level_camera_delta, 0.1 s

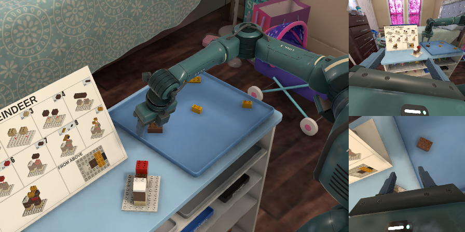R -56 928 1038, -20 94 26, 79 0 61, 59. L 127 773 447, -61 7 79, 77 24 58, 110. Base. Camera 1039, 1 65 76, 100 -2 0

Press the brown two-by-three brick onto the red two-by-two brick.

R503505529501520500500 L500500500 B500500500
